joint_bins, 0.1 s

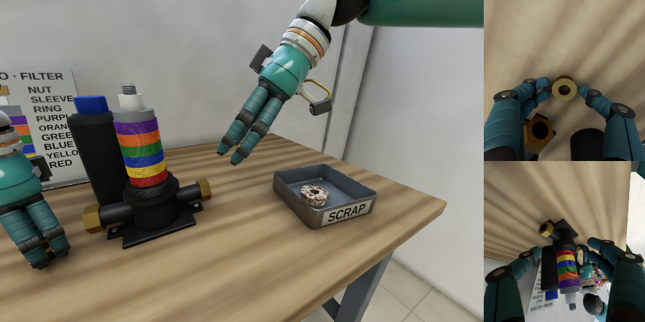R joints 73 59 -56 105 -81 63 73, 471 -69 160, 7 57 -82, -96 26 10, 70, tips 0 -44 146, 12 43 147, -12 43 146. L joints 105 57 -120 98 -77 49 99, 463 235 21, -1 0 -100, 69 72 0, 45, tips 0 31 145, 12 -31 147, -12 -31 147. Torso joints 479. Base. Head -12 24. Camera 198 -20 252, 89 -20 -41, -21 -98 0

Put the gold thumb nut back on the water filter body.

128 128 128 128 128 128 128 143 128 128 128 128 128 128 128 128 128 128 128 128 128 128 128 129 98 128 128 128 128 128 128 128 128 128 128 128 128 128 128 128
